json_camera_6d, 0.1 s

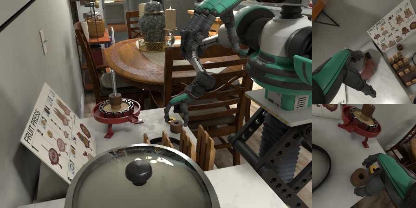R 87 73 1142, -6 95 29, -81 -22 54, 72, tips 15 3 125, 23 90 126, 7 90 125, -10 40 66, -22 39 60. L 119 -118 574, 4 91 42, 97 -13 20, 96, tips 15 12 123, 21 -106 124, 4 -106 125, -13 -107 122, -28 -104 102. Base. Camera 591, -3 -91 -42
{"right": {"position": [0.087, 0.073, 1.142], "rotation": [-0.577, 0.204, -0.791, -0.815, -0.216, 0.538], "gripper": 0.072, "thumb": [0.015, 0.003, 0.125], "index": [0.023, 0.090, 0.126], "middle": [0.007, 0.090, 0.125], "ring": [-0.010, 0.040, 0.066], "little": [-0.022, 0.039, 0.060]}, "left": {"position": [0.119, -0.118, 0.574], "rotation": [-0.231, -0.399, 0.888, 0.972, -0.127, 0.196], "gripper": 0.096, "thumb": [0.015, 0.012, 0.123], "index": [0.021, -0.106, 0.124], "middle": [0.004, -0.106, 0.125], "ring": [-0.013, -0.107, 0.122], "little": [-0.028, -0.104, 0.102]}, "base": [0.000, 0.000, 0.000]}

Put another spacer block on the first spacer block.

{"right": {"position": [0.088, 0.086, 1.147], "rotation": [-0.576, 0.202, -0.792, -0.815, -0.215, 0.538], "gripper": 0.065, "thumb": [0.015, 0.008, 0.125], "index": [0.023, 0.086, 0.126], "middle": [0.007, 0.085, 0.125], "ring": [-0.010, 0.040, 0.066], "little": [-0.021, 0.039, 0.060]}, "left": {"position": [0.119, -0.118, 0.574], "rotation": [-0.231, -0.399, 0.888, 0.972, -0.128, 0.195], "gripper": 0.096, "thumb": [0.015, 0.012, 0.123], "index": [0.021, -0.106, 0.124], "middle": [0.004, -0.106, 0.125], "ring": [-0.013, -0.107, 0.122], "little": [-0.028, -0.104, 0.102]}, "base": [0.000, 0.000, 0.000]}
